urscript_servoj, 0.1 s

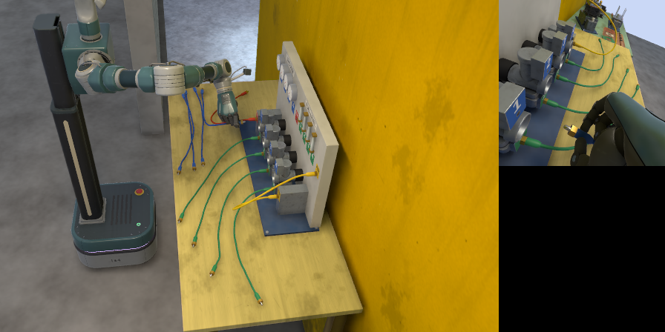R joints 112 36 -124 99 -104 96 -18, 579 -232 125, 30 -3 -95, -11 -99 0, 1, tips 18 35 106, 18 57 108, 7 45 63, -10 43 56, -22 42 51. Torso joints 624. Base. Camera 348 -1707 1295, 14 72 -68, 99 -15 5
servoj([1.9595, 0.6245, -2.1591, 1.7276, -1.8219, 1.6710, -0.3204])
rq_move(253)
set_thumb([0.018, 0.035, 0.106])
set_index([0.018, 0.057, 0.108])
set_middle([0.007, 0.045, 0.063])
set_ring([-0.010, 0.043, 0.056])
set_little([-0.022, 0.042, 0.051])
set_torso([0.624])
set_base([0.000, 0.000, 0.0000])

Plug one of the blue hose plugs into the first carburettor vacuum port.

servoj([1.9644, 0.6234, -2.1567, 1.6993, -1.8594, 1.6205, -0.4270])
rq_move(255)
set_thumb([0.019, 0.046, 0.100])
set_index([0.020, 0.046, 0.102])
set_middle([0.007, 0.045, 0.062])
set_ring([-0.011, 0.043, 0.056])
set_little([-0.021, 0.042, 0.051])
set_base([0.000, 0.000, -0.0001])
